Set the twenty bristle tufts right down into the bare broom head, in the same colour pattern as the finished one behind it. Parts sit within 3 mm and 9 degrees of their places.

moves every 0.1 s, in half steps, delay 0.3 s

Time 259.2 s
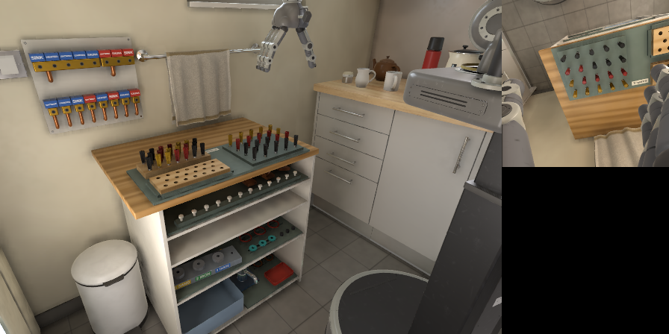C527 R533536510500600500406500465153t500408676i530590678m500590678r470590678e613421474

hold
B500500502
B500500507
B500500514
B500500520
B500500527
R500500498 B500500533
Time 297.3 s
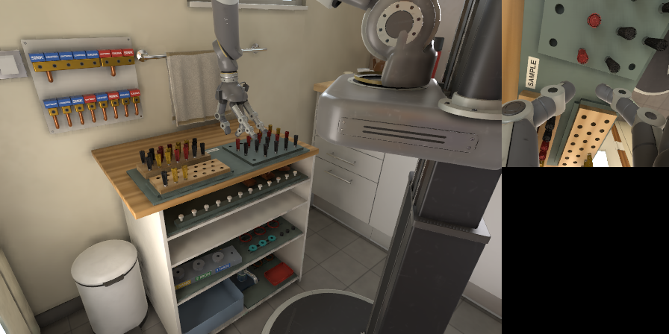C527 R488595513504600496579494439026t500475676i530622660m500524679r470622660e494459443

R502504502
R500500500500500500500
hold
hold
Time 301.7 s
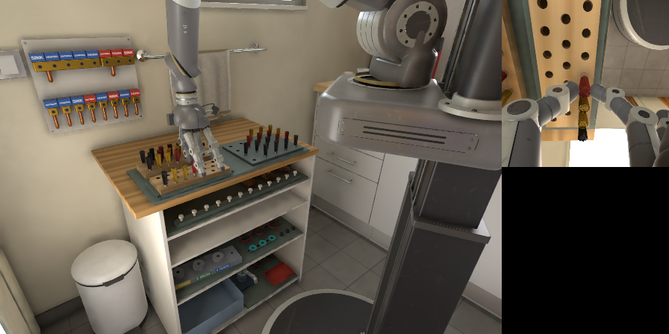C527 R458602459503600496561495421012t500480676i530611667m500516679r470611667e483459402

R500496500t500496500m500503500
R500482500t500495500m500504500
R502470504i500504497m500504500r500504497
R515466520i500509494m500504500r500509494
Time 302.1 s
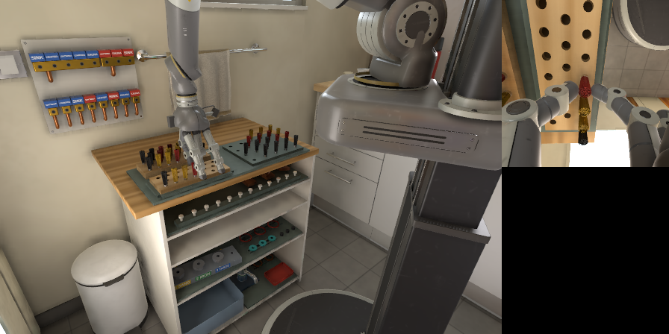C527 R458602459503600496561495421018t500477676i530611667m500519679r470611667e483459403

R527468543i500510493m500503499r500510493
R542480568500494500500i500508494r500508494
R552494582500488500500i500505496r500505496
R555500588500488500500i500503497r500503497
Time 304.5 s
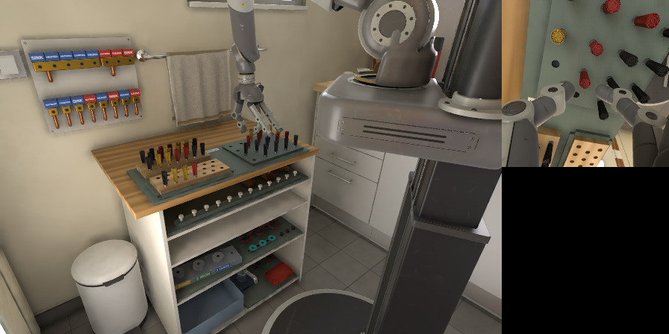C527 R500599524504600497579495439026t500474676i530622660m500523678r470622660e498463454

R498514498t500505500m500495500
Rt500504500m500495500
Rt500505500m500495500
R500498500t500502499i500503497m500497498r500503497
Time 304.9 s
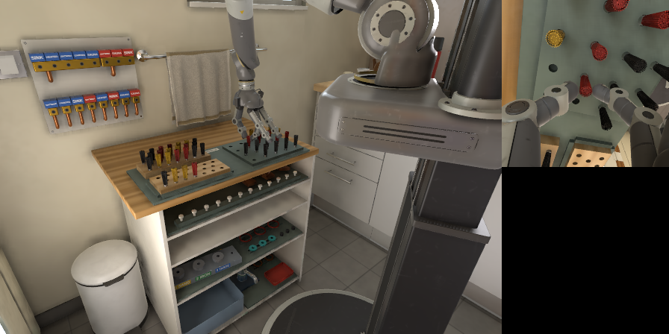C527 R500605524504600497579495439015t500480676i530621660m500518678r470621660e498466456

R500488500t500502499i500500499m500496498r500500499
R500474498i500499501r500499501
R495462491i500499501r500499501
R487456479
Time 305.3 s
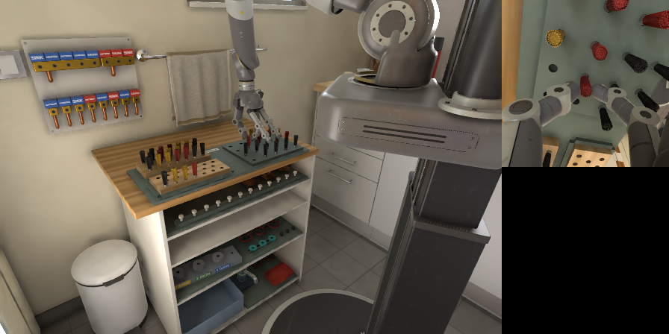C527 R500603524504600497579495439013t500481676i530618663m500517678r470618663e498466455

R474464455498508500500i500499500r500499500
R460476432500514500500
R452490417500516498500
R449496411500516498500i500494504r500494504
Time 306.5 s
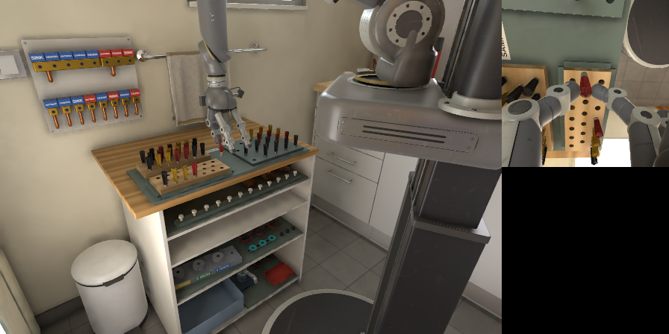C527 R474594480503600496561495421013t500481676i530611668m500517678r470611668e488452417

R472518451
R485520476498500500500
R495512491
R500504498
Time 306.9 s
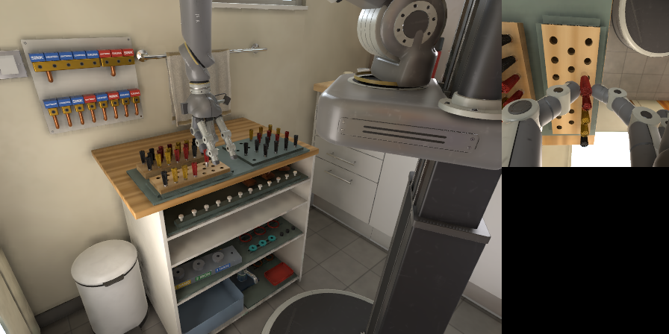C527 R466596465503600496561495421013t500481676i530611668m500517678r470611668e486453406

hold
hold
R498504502
R498508502
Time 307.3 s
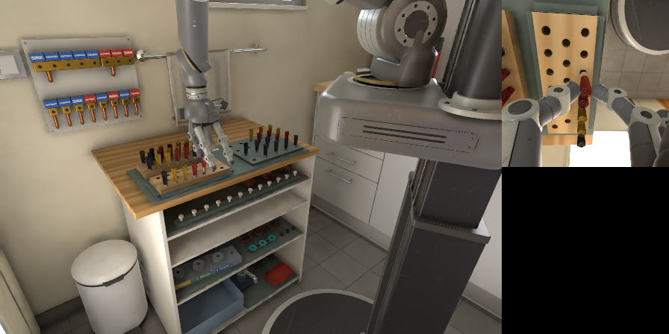C527 R465598463503600496560495421013t500481676i530611668m500517678r470611668e486454406

R500510502
R500510500
R500506500
hold
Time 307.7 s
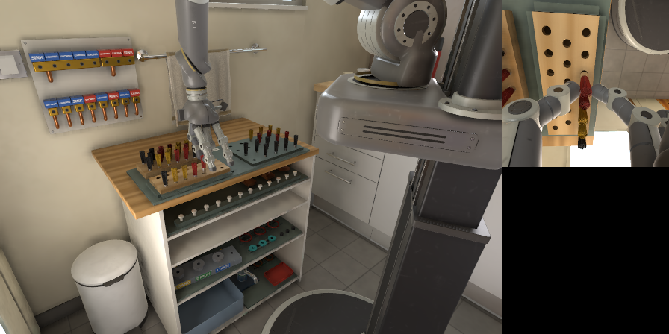C527 R465599464503600496561495421013t500481676i530611668m500517678r470611668e485455407

hold
R500506500
R500512500m500497499
R500512500t500501500m500499500
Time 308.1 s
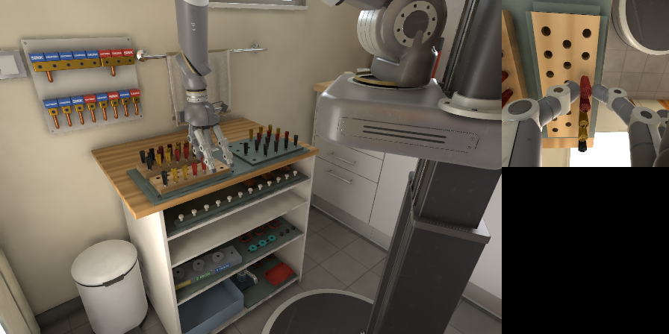C527 R465600464503600496561495421013t500481676i530611668m500517678r470611668e485456407

Rt500499500m500501500
Rt500498500m500502500
R500498500t500496500m500503500
R502484502m500503500
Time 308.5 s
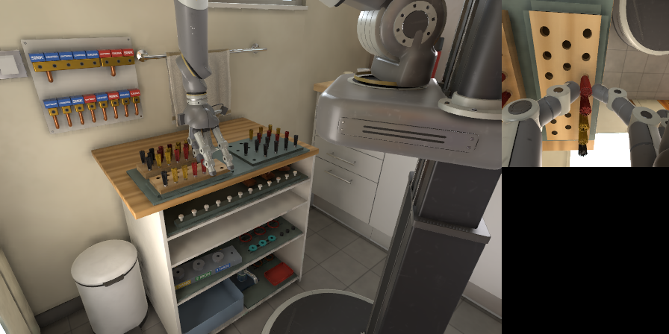C527 R464602464503600496561495421015t500481676i530611668m500518678r470611668e484457407

R505470505t500496500i500505496m500503500r500505496
R514464518t500496500i500509493m500503500r500509493
R529468537500498500500i500511492r500511492
R545480561500490500500
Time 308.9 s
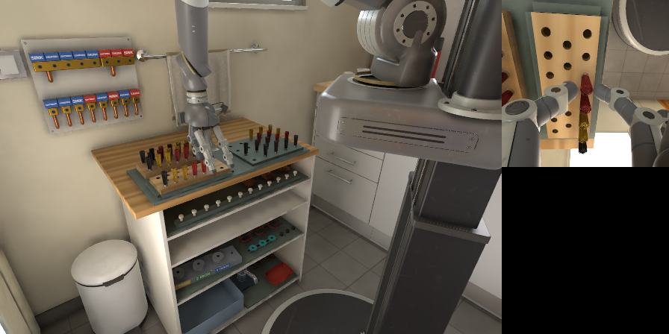C527 R465598465503600496561495421022t500477676i530613666m500522678r470613666e485455407

R559492576500482500500i500505496r500505496
R564500581500478498500
R564500581500478500500i500502498r500502498
R564500581500478500500
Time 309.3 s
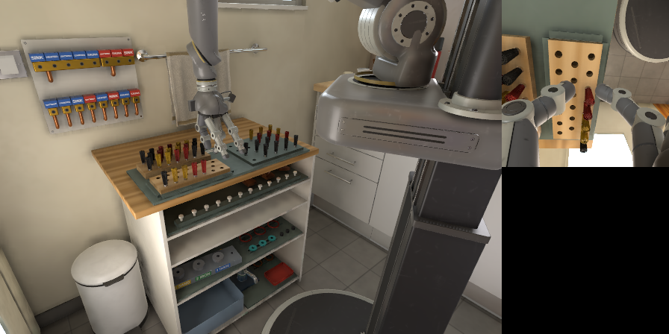C527 R476594479503600496568495427026t500474676i530623658m500523678r470623658e489451416

R562500581500480500500e527498573
R560504578500488500500
R554508568
R538516546
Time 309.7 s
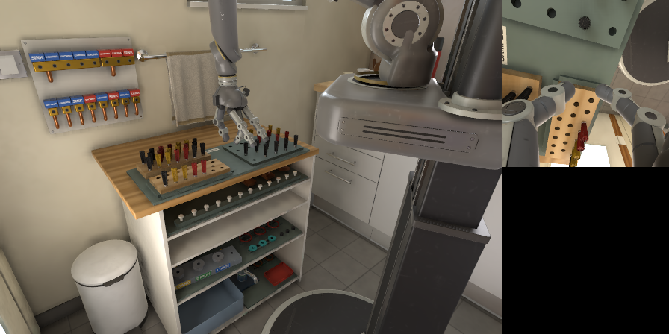C527 R489594495504600496578494438026t500474676i530624657m500523678r470624657e494451432

R519524524
R505516509
hold
hold
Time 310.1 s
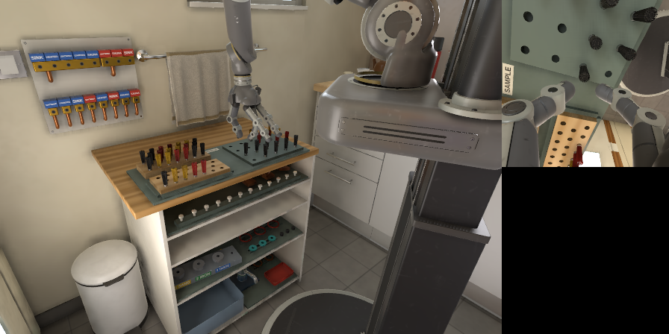C527 R498598506504600496579494439026t500474676i530624657m500523678r470624657e496455443

R502500500
hold
R500506500
R500518498
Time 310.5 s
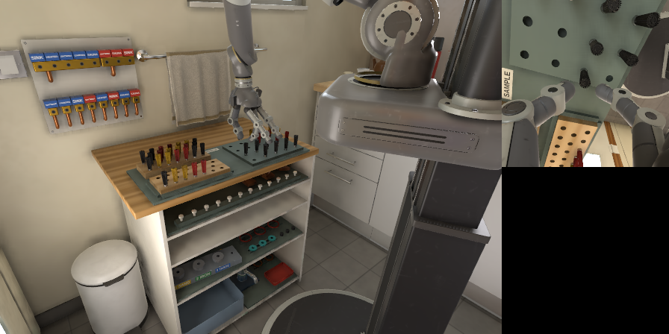C527 R498598506504600496579495439026t500474676i530624657m500523678r470624657e496455443

R500526498t500506500m500494500
R500528500
R500520500t500506500m500494500
R500510500t500506500m500494500
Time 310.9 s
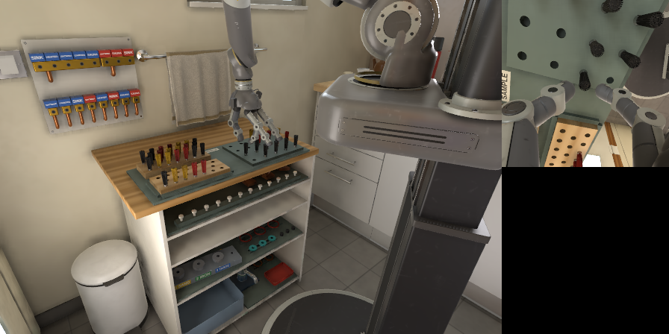C527 R498603506504600496579494439021t500477676i530624657m500521678r470624657e495458444

Rt500506500m500494500
Rt500502499m500497498
R500492500t500502498i500495504m500494497r500495504
R500480500i500493506r500493506
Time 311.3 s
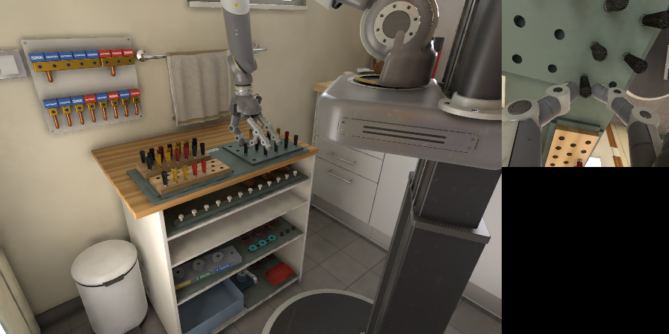C527 R498605506504600496579494439013t500482677i530624657m500517679r470624657e495459446

R498468496i500493505m500495498r500493505
R492460487i500494505r500494505
R480460470500508500500i500494504r500494504
R464470448500522500500
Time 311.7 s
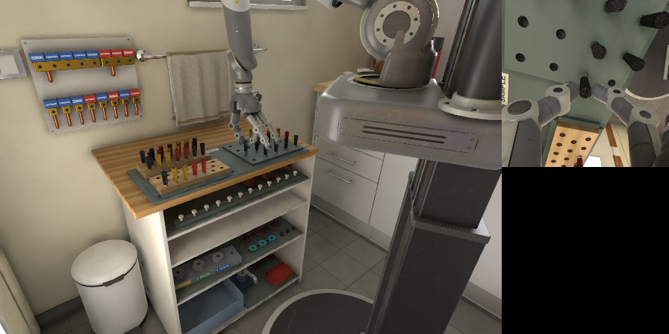C527 R498601506504600496579495439013t500481676i530618662m500516678r470618662e496457444

R449482429500530498500i500496503r500496503
R444492422500532498500
R444498420500526500500
R444502420500512500500
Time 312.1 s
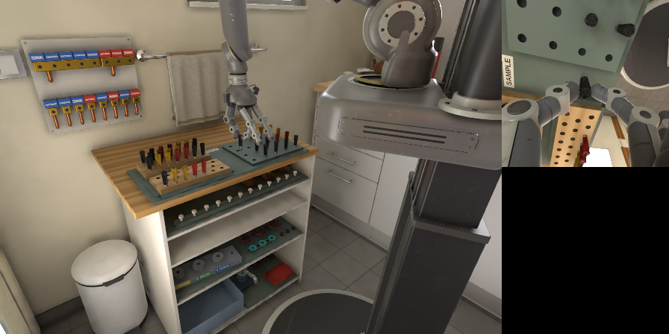C527 R488594493504600496567495426012t500481676i530612666m500516678r470612666e493452431

R447504424
R449508427
R461514444e492504467
R478520468
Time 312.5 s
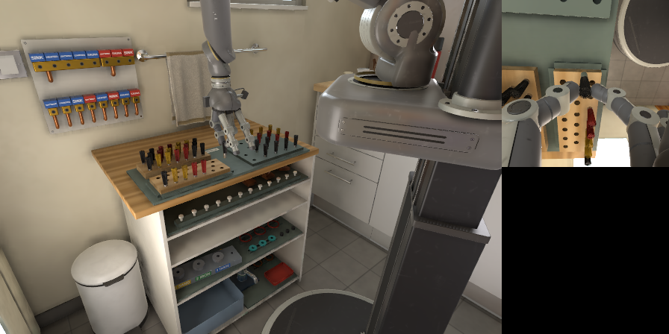C527 R476594475503600496560495420012t500481676i530611667m500516678r470611667e489451416

R490518485
hold
R498500500
hold
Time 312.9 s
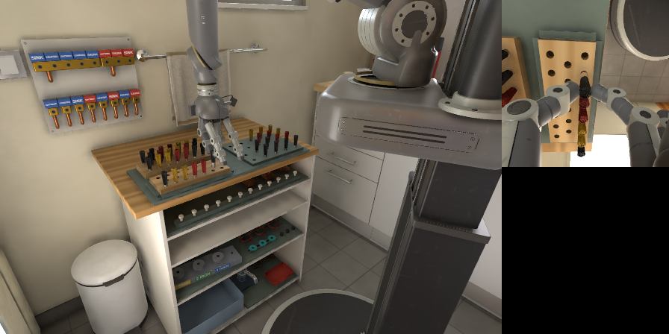C527 R472598469504600496561495421012t500481676i530611667m500516678r470611667e487453410

hold
R500504502
R500510502
R500512500
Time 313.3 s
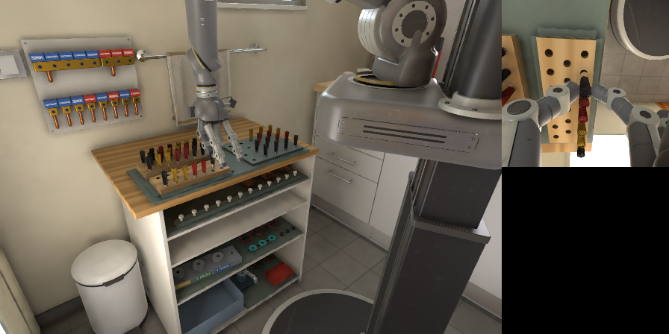C527 R471598469503600496561495421012t500481676i530611667m500516678r470611667e487453411

R500510500
R500506500
hold
hold
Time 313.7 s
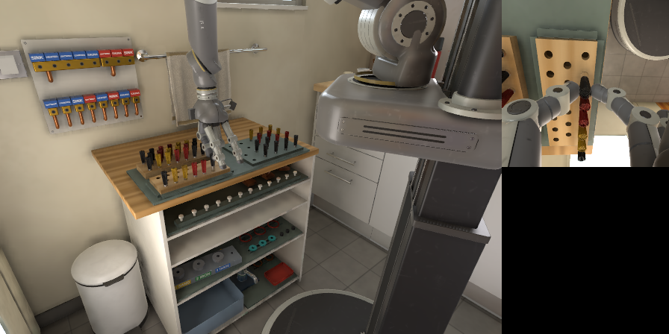C527 R471600469503600496561495421012t500481676i530611667m500516678r470611667e486455412

hold
R500506500
R500512500m500497499
R500510500t500501500m500499500
R500504500t500499500m500501500
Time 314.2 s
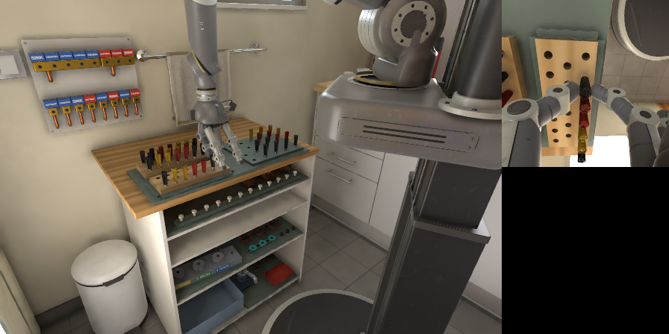C527 R471601469503600496561495421012t500481676i530611667m500516678r470611667e486455412

Rt500497500m500502500
R500498502t500496500m500503500
R500484502
R504468504t500497500i500505497m500504500r500505497
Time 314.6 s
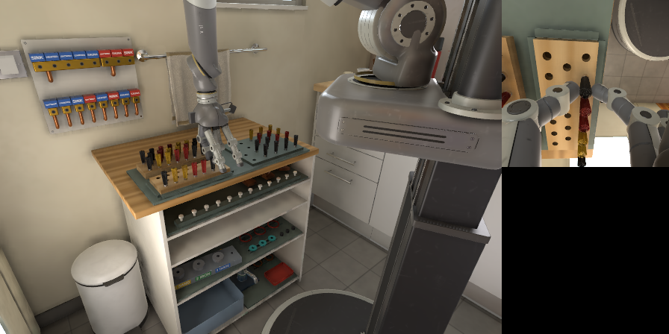C527 R471602469503600496561495421015t500480676i530611667m500518678r470611667e485456412

R522462516t500497500i500509493r500509493
R542468531i500510493r500510493
R564482551500492500500i500508494r500508494
R580494563500482500500i500505496r500505496
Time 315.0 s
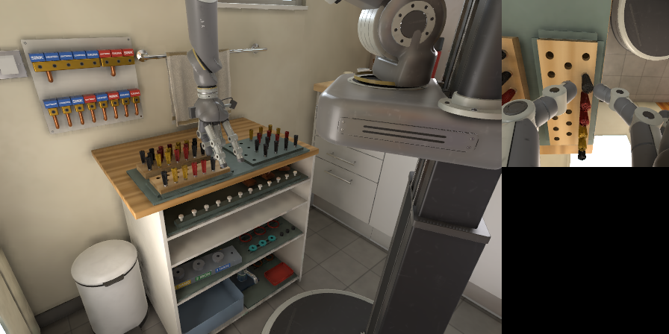C527 R473597470503600496561495421023t500476676i530616664m500522678r470616664e488452412

R584500567500478500500i500502498r500502498
R584500565500476500500i500501499r500501499
R584500565500478498500i500503497r500503497
R584500565500480498500i500504496
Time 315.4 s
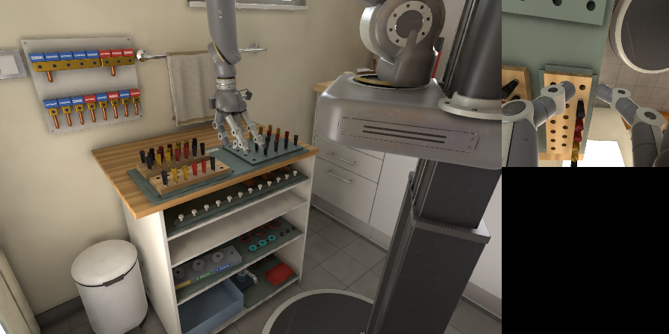C527 R490594483503600496569495428025t500475676i530622659m500523678r470622659e493448424

R580504563500488500500
R573508558e534504564
R553516540i500503497r500504496
R529522521
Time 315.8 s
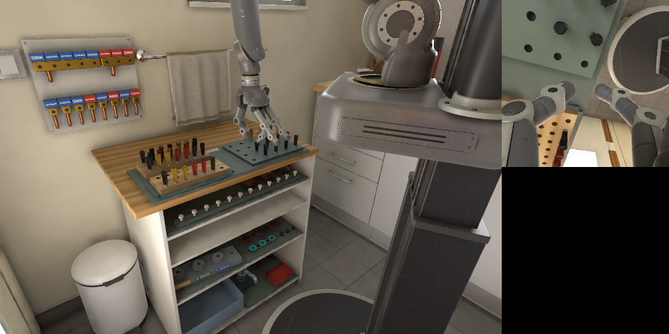C527 R508595497504600497579495439025t500475676i530622660m500523678r470622659e500447440

R509516507
hold
R500500500
Ri500503497
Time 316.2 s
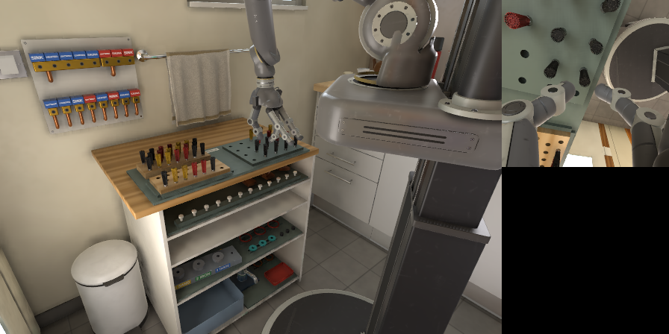C527 R516599503504600496579495439025t500475676i530621660m500523678r470622659e504450448

hold
R500502498
R500512498i500503497
R500522500t500504500i500505496m500495500r500503498
R498528500t500505500m500494500
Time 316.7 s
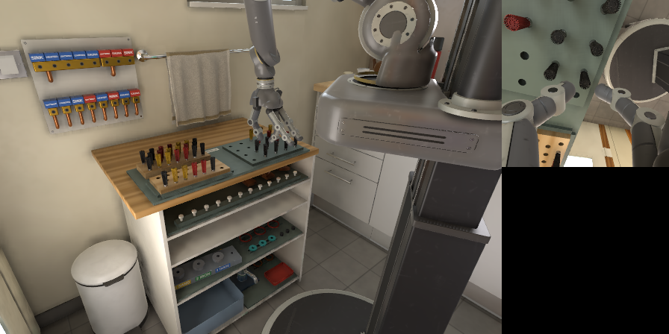C527 R516599503504600497579495439025t500475676i530620661m500523678r470622659e503450448

R500526500m500494500
R500514500t500505500m500494499
R500504500t500505500m500494499
Rt500501500m500497499
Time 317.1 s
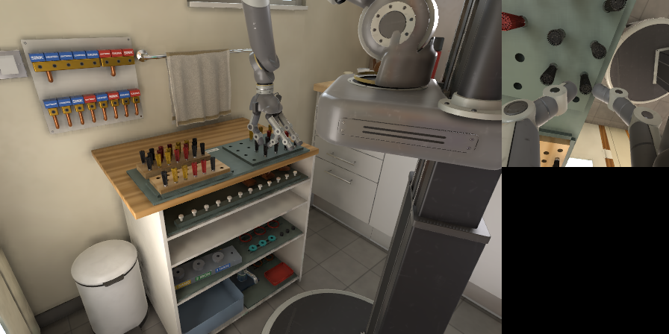C527 R516604503504600497579495439016t500479676i530622659m500518679r470624657e502454451

R500498500t500502499i500499500m500495498r500496504
R500486500i500497502r500493506
R498472498t500504498i500497503m500494498r500493506
R491462493t500504499i500499501r500495504
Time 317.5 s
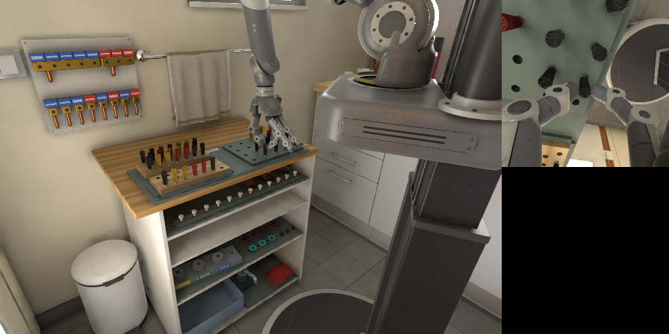C527 R516605503504600497579495439013t500480676i530622659m500516678r470624657e502454451

R482458484500502500500r500495504
R458466467500514500500
R436476451500526500500
R424490438500532498500
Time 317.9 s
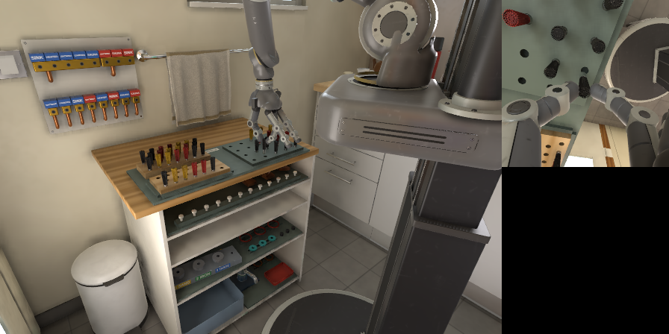C527 R513596501504600497577495437012t500480676i530618663m500515678r470616665e503449445

R420498435500532498500
R420500435500520500500
R420502439
R427506442
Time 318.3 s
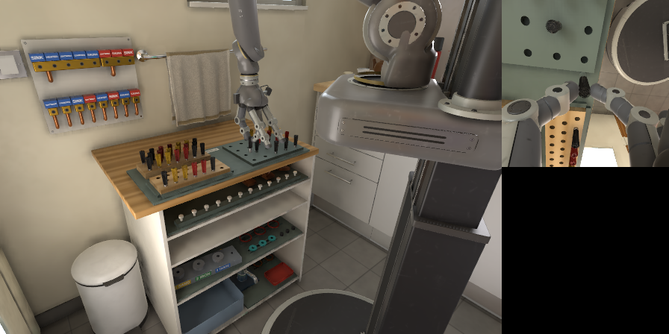C527 R498594489504600496562495422012t500480676i530618663m500515678r470614666e495448429

R433510447e485508459
R453516463
R478520481
R493514493
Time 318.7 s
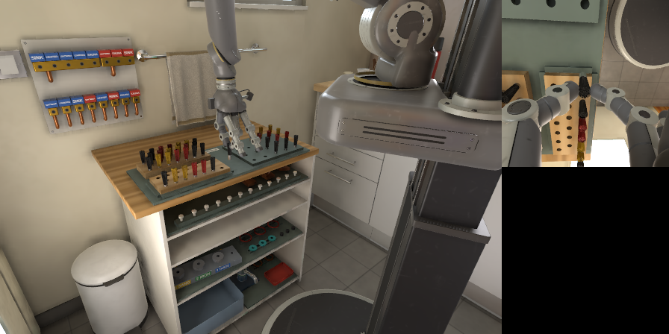C527 R480595475503600496560495420012t500480676i530618663m500515678r470614666e490450417

R498504500
hold
hold
R502502500
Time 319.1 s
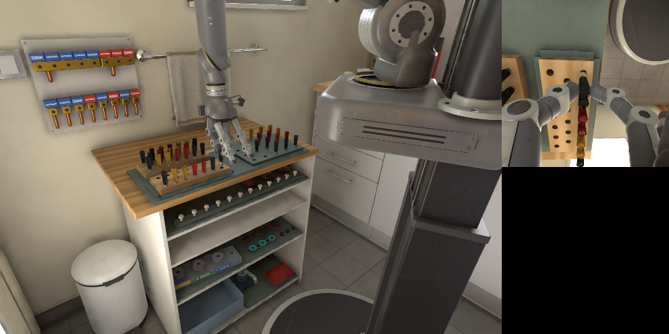C527 R478598474503600496560495420012t500480676i530618663m500515678r470614666e488452415

R502506498
R502510500
R502512500
R500508500
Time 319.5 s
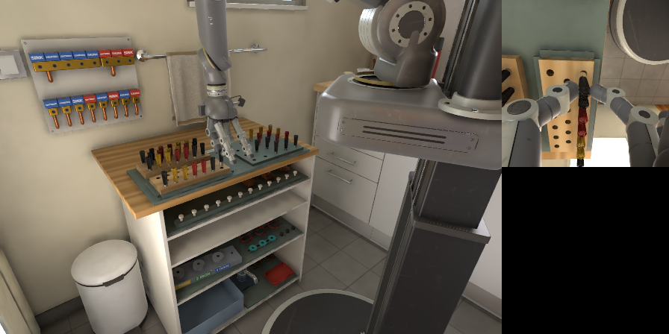C527 R478599473503600496560495420012t500480676i530618663m500515678r470614666e488452416

R500502500
hold
hold
R500506500
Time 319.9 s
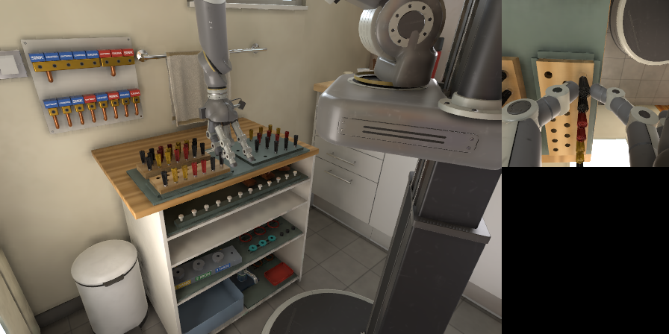C527 R478600473503600496561495421012t500480676i530618663m500515678r470614666e488453417

R498512500t500503499i500499501m500496499
R498510500t500501500i500499500m500499500
R500504500t500499500i500501500m500501500
Rt500498500i500501499m500502500
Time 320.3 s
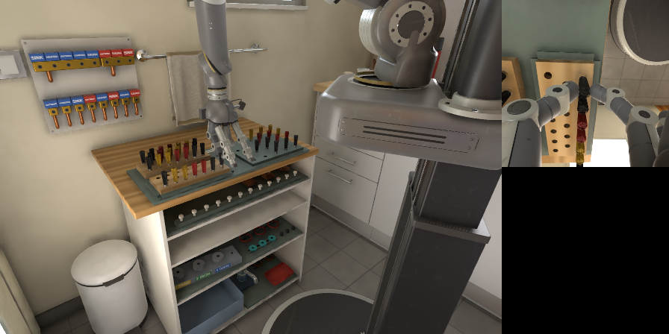C527 R478602473503600496560495421012t500480676i530617663m500515678r470614666e487454417

R500498500t500496500i500500501m500503500
R500486500t500496500i500500501m500504500
R502472504i500502498m500504500r500503498
R514464516i500505496m500504500r500507495
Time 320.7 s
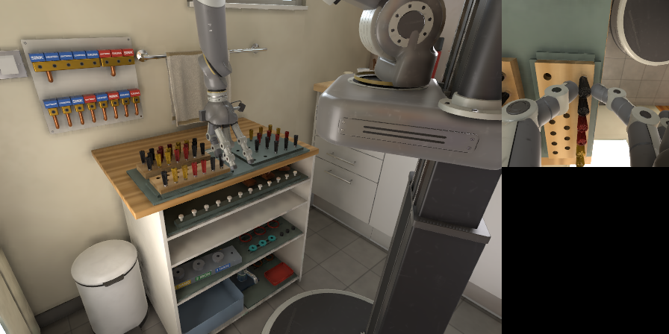C527 R478602473503600496560495421017t500478676i530618663m500518679r470614666e487455417

R526468535498498500500i500507495r500508494
R541480558498490500500i500505496
R553492574500482500500r500505496
R558498580500478500500i500502498
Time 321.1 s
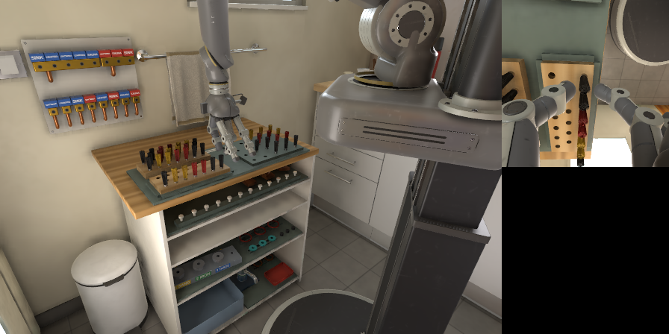C527 R481595477503600496561495421024t500475676i530622660m500522679r470619662e490450418

R558500580500478500500r500502498
R560502578500478500500
R558502578502480500500r500503497
R555504574502488500500
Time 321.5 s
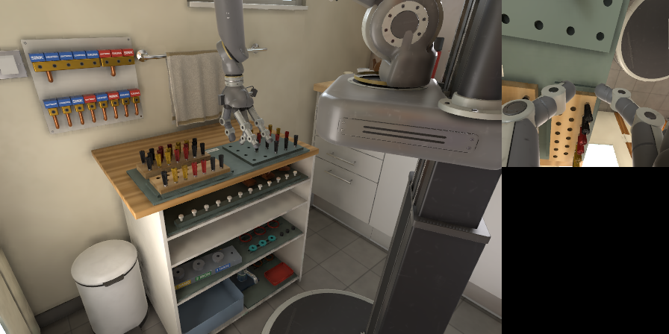C527 R495594496504600496574495433025t500475676i530624657m500523679r470622659e495450433

R548508567
R533516544
R517522522
R505514509
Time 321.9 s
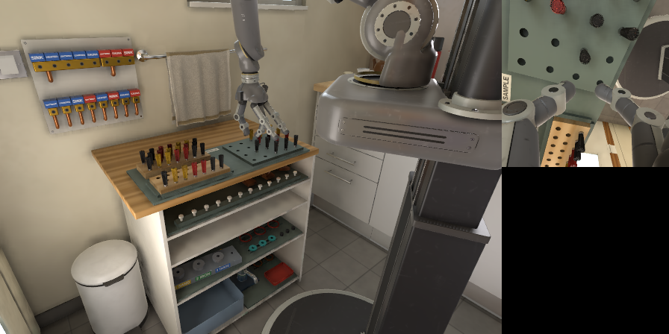C527 R506595511504600497579495439025t500475676i530625657m500523679r470622659e500453447

R502506502
hold
hold
hold
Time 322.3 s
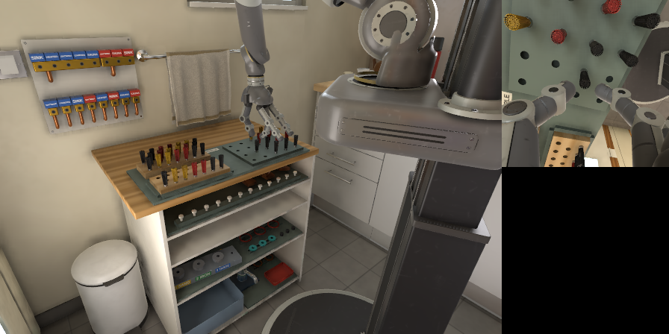C527 R508599514504600497579495439025t500475676i530625657m500523679r470622659e500456450

hold
R500510500
R500524498t500506499m500495499r500502498
R500528498m500494499
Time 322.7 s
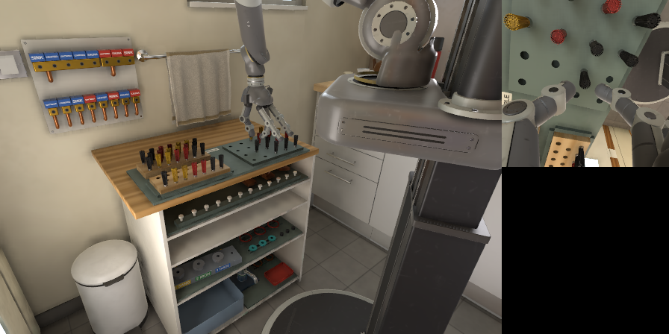C527 R508599514504600497579495439025t500475676i530625657m500523679r470622659e500456450

R500524500t500506500m500494500
R500514500t500505500m500495500r500503497
Rt500501500m500499500
R500500500t500502499i500497503m500496498r500502498
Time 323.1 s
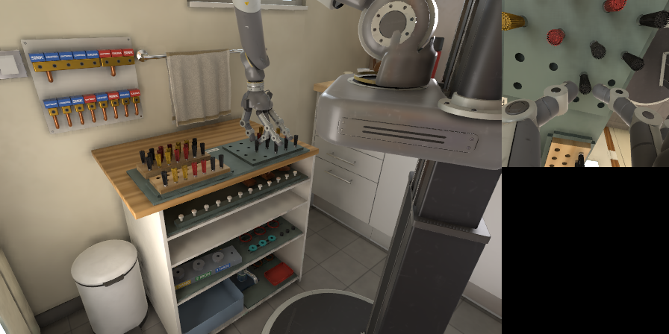C527 R508605513504600497579495439014t500480676i530625657m500518678r470621660e499460452

R500498500i500494505r500499500
R500486500t500504499i500494505m500494498r500498501
R498472500i500495504r500499501e507480491
R493462493i500494504r500501499e506472483
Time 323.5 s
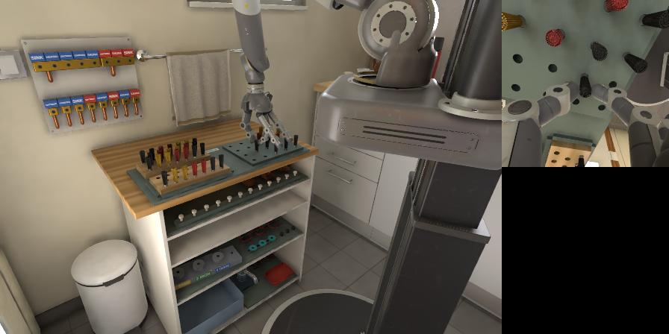C527 R508604514504600497579495439013t500481676i530621661m500517678r470618663e499460452

R482458482i500494504e498472470
R460466465500504498500i500494504e486478453
R439478447500510498500r500498502
R428488436500512500500r500496503
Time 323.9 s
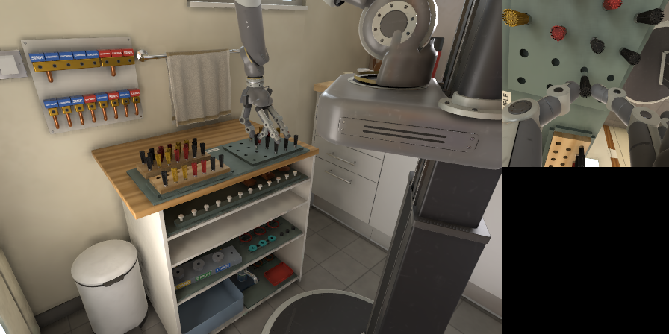C527 R505596511504600497579495438012t500481676i530614665m500517678r470616664e500454448

R426496432498510500500
R424500433498510500500i500499501r500499500
R422500433500512500500r500499500
R423500431500512500500r500498501
